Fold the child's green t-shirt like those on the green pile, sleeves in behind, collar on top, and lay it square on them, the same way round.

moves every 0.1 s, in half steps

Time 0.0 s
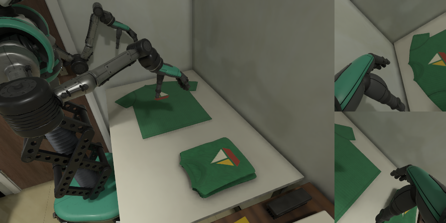C538 R493594406500600499587501549096t515488623i521606624m504606625r487607622l472604602e427545322 L433580519500600501413501451096t515512623i521394624m504394625r487393622l472396602e361598504

hold
B500496496
B501485488
R501500498 B501473479
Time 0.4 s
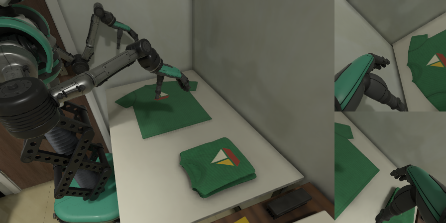C538 R494593403500600499588501548096t515488623i521606624m504606625r487607622l472604602e426545319 L435580517501600500412501452096t515512623i521394624m504394625r487393622l472396602e363598502

B501467475
B501472478
B501484487
B503493487
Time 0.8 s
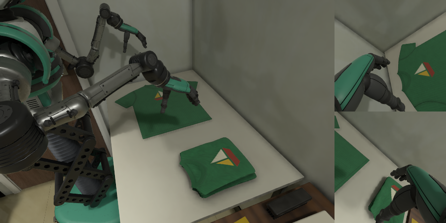C538 R499595382499600500590501543096t515488623i521606624m504606625r487607622l472604602e426545305 L448579498500600502410501457096t515512623i521394624m504394625r487393622l472396602e373598492

B507493475
B511488459
B512485455
B509487465
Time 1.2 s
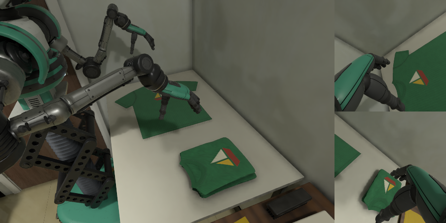C538 R500594367499600499594501533096t515488623i521606624m504606625r487607622l472604602e420545297 L461580489500600500406500467096t515512623i521394624m504394625r487393622l472396602e385598488

B505493483
hold
hold
hold
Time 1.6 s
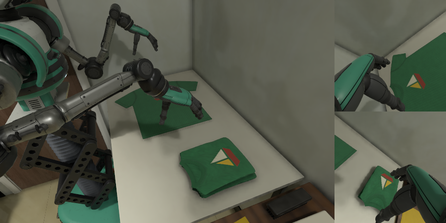C538 R499593365500600499595501532096t515488623i521606624m504606625r487607622l472604602e418545294 L462580487501600500405501468096t515512623i521394624m504394625r487393622l472396602e389598486

hold
hold
hold
hold
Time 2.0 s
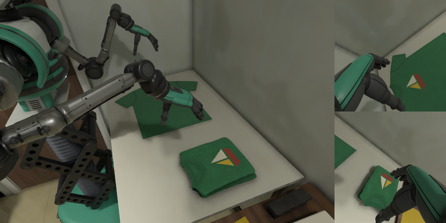C538 R500594363499600500595501532096t515488623i521606624m504606625r487607622l472604602e418545294 L464580486500600501405501468096t515512623i521394624m504394625r487393622l472396602e389598486

hold
hold
R500502502 L500502500m500501500r500501500
R497510508t500506501i500494501m500494500r500494500l500496502 L498510504t500494501i500506501m500506500r500506500l500504502e486502516
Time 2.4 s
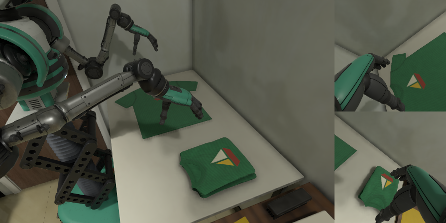C538 R500594364499600499595501532096t515488623i521605624m504606625r487606622l472604602e418545295 L463580487500600500405501468096t515512623i521395624m504394625r487394622l472396602e389598486

R490518517t500511501i500489501m500488500r500488500l500491504 L493522509t500489501i500511501m500512500r500512500l500509504e472506529
R484522528t500512501i500488501m500488500r500488500 L486532514t500489501i500512501m500512500r500512500e462512525
R482526534t500513500i500488500m500488500r500488500 L484536518t500488500i500512500m500512500r500512500l500504502
R481530536t500512500i500489500m500488500r500488500l501495503 L483540520t500488500i500511500m500512500r500512500l501505503
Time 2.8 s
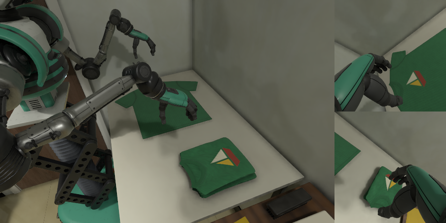C538 R497599370499600499595501532071t515504624i521589626m504591625r488591622l472595606e419552296 L460587490500600500405501468072t515497624i521411626m504410625r488410622l472404606e382601491

R481534538t500512500i500489500m500488500r500488500l501490503 L483544520t500488500i500511500m500512500r500512500l501510503
R481536540t500505500i500499500m500499500r500495500l500490502 L481548520t500495500i500501500m500501500r500506500l500510502
R478538544t501517498i500493499m500497499r500496500l500491501 L481550522t501484499i500507500m500504500r500504500l500509501
R476542547t500502500i500496500m500496500l500496500 L479554523t500498500i500504500m500503500r500502500l500504500
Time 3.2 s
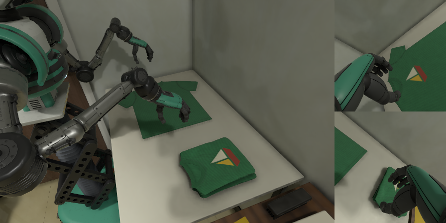C538 R493606378499600499595501532048t516518624i521580625m504583625r488582622l472583609e421561300 L457597494500600500405501469050t516483624i521419626m504417625r488419622l473417609e372604491

R475542549t500508500i500494500m500495500l500498500 L479554525t500493499i500505499l500503500
R474542547t499495500i500500501r500499500l500499500 L479556525t499504500i500500499m500502500l500501500
R476540545t500496500i500501500 L479554523500498500500i500499500
R484526530 L486536514
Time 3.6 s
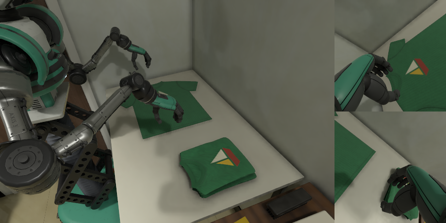C538 R488614387499600499595501532048t515516624i521579626m504580625r488580622l472582609e422571305 L453607498500600500405500468049t515484624i521421625m504420625r488420622l473418609e361607490

hold
hold
R500500498
hold
hold
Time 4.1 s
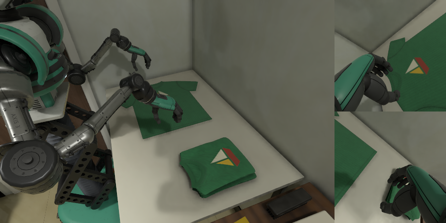C538 R488615388500600499595501532050t515514624i521579625m504580625r488580622l472582609e423572306 L453608499500600500405500468050t515485624i521420625m504420625r488420622l473418609e359607490

R490518519 L491522511
R481536538 L481546520
R473544551 L477558525
R475540549 L479556525
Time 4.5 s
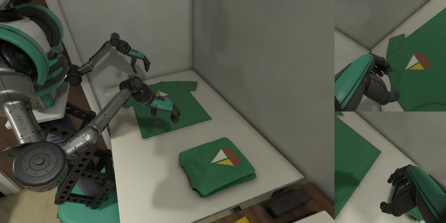C538 R485621394499600499595501532050t515514624i521579625m504580625r488580622l472582609e423578310 L450616502500600500405500468050t515485624i521421625m504420625r488420622l473418609e352608489

R476540547e493544535 L479554525
R478540544 L479552523
R477538541502500500500 L481548522
R478536542e503522527 L483546520
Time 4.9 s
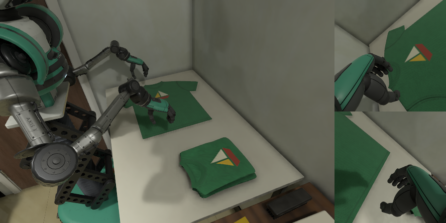C538 R480629404499600500595501532050t515514624i521579625m504580625r488580622l472582609e422586317 L446626507500600500405500468050t515485624i521421625m504420625r488420622l473418609e344607488

R481532540e524496515 L483542520
R483528536e547470508 L484540518
R486526526e552460505 L488536515
R487522523e545464508 L490530513
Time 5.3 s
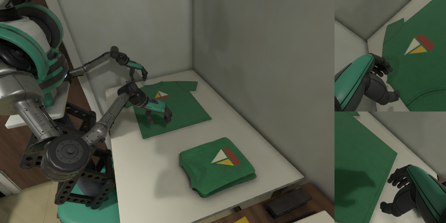C538 R476635411500600500595500532050t515514624i521579625m504580625r488580622l472582609e429583320 L443635510500600500405500468050t515485624i521421625m504420625r488420622l473418609e339607487

R492512513e528478506 L493516507
hold
hold
hold
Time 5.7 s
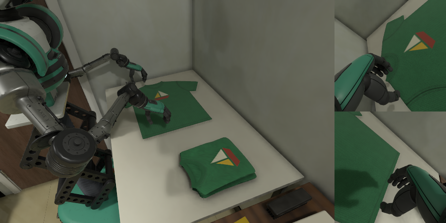C538 R475637413500600500595500532050t515514624i521579625m504580625r488580622l472582609e433580321 L442637511500600500405500468050t515485624i521421625m504420625r488420622l473418609e338607487

R500500500
R500502500 L500502500
R498510502e510488499 L500508500
R496520501e522474501 L500518500
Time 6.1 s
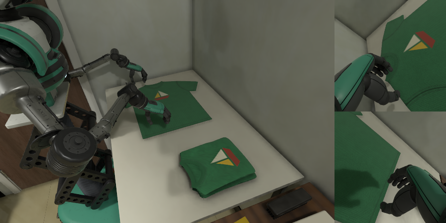C538 R475638413500600500595500532050t515514624i521579625m504580625r488580622l472582609e433579321 L442638511500600500405500468050t515485624i521421625m504420625r488420622l473418609e338607487

R494530499e534460502 L500526500
R494536497e541452507 L500532500
R494538497e549444514 L500534500
R492536499e551440525 L500534500
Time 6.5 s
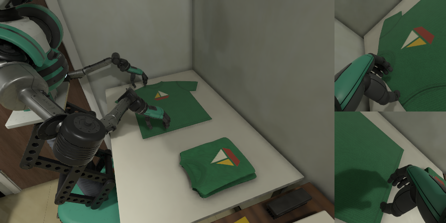C538 R474645413500600500595500532050t515514624i521579625m504580625r488580622l472582609e441570323 L442644511500600500405500468050t515485624i521421625m504420625r488420622l473418609e337607486

R492532501e550440533 L500530500
R494526497e540448531 L500524500
R499516496e525466521 L498514500
hold
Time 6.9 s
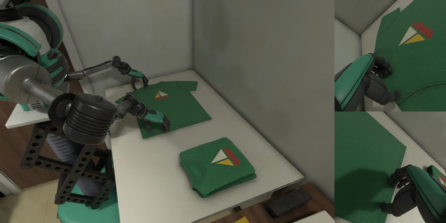C538 R474650412500600500595500532050t515514624i521579625m504580625r488580622l472582609e449560329 L442649511500600500405500468050t515485624i521421625m504420625r488420622l473418609e337607485

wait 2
R498500500
hold
R498502500 L500502500
R500506500e507490509 L500504500
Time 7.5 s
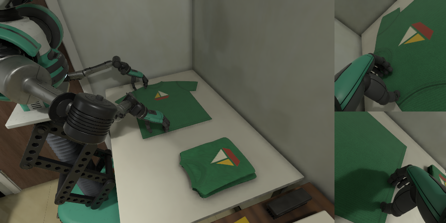C538 R473650412500600500595500532050t515514624i521579625m504580625r488580622l472582609e450560329 L442649511500600500405500468050t515485624i521421625m504420625r488420622l473418609e336607485

R500506500e511486511 L500506500
hold
hold
hold
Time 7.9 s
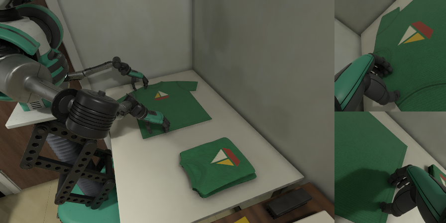C538 R473651412500600500595500532050t515514624i521579625m504580625r488580622l472582609e451558330 L442650511500600500405500468050t515485624i521421625m504420625r488420622l473418609e336607485

R500500500
R500502500 L500502500
R500504500e507490509 L500504500
R500504500e509488511 L500504500
R500504500 L500502500
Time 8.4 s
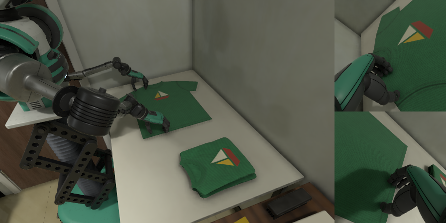C538 R473651412500600500595500532050t515514624i521579625m504579625r488580622l472582609e452557332 L442650511500600500405500468050t515485624i521421625m504420625r488420622l473418609e336607484

hold
hold
L500502500
Rt500501501 L500506500
Rm500500501
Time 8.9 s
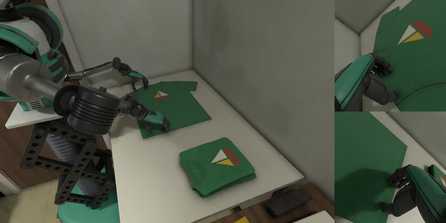C538 R473651412500600500595500532050t515514624i521579625m504579625r488580622l472582609e452557332 L442651511500600500405501468050t515485624i521421625m504421625r488420622l473418609e336607484

Rt500501500
hold
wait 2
Rt500505500i500495500m500495500r500495500l500494500 Lt500495500i500505500m500505500r500505500l500505500
hold
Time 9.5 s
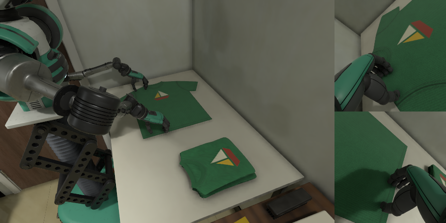C538 R473651412501600500595499532046t515516624i521577625m504577625r488578622l472579609e452557332 L442651511501600500405501468046t515484624i521423625m504423625r488422622l473421609e336607484

Rt500505500i500495500m500495500r500495500l500495500 Li500505500m500505500r500505500l500505500
Rt500504500i500495500m500495500r500495500l500495500 Lt500496500i500505500m500505500r500505500l500505500
Rt500504500i500495500m500495500r500495500l500495500 Lt500496500i500505500m500505500r500505500l500505500
Rt500505500i500495500m500495500r500495500l500495500 Li500505500m500505500r500505500l500505500
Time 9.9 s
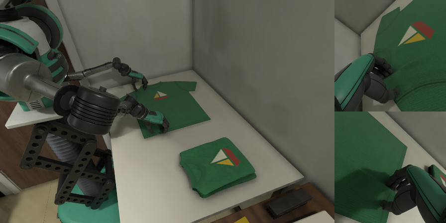C538 R473651412500600500595500532037t515519625i521571626m504571625r488571622l472572609e452557332 L442651511501600500405501468036t515479624i521428625m504429625r488429622l472427609e336607484

Rt500505500i500494500m500495500r500495500l500495500 Lt500496500i500505500m500505500r500505500l500505500
Rt500505500i500494500m500495500r500495500l500495500 Lt500496500i500505500m500505500r500505500l500505500
Rt500506500i500494500m500495500r500495500l500495500 Lt500496500i500505500m500505500r500505500l500505500
Rt500506500i500494500m500495500r500495500l500495500 Lt500495500i500506500m500505500r500505500l500505500
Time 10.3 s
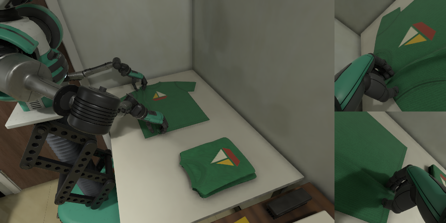C538 R473651412500600500595500532025t515524625i521564626m504565625r488565622l472566609e452557332 L442651511501600500405501468027t515476624i521434626m504434625r488435622l472433609e336607484

Rt500506500i500494500m500495500r500495500l500495500 Lt500495500i500506500m500505500r500505500l500505500
Rt500507500i500494500m500495500r500495500l500495500 Lt500495500i500506500m500505500r500505500l500505500
Rt500507499i500493499m500495500r500495500l500495500 Lt500495500i500506500m500505500r500505500l500505500
Rt500507499i500493499m500495500r500494500l501495500 Lt500495500i500506500m500505500r500505500l500505500
